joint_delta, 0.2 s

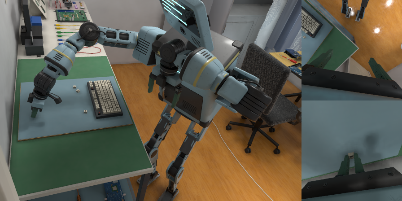R joints -53 139 39 66 100 -48 62, 639 -472 28, 26 -22 -94, 62 79 -1, 16. L joints 141 23 -84 109 -60 97 -91, 362 51 324, 0 0 -100, 0 100 0, 110. Torso joints 442. Base. Camera 1045 439 925, -66 -42 -63, -63 76 16

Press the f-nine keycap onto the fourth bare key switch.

R500500500499501500500485 B500500500
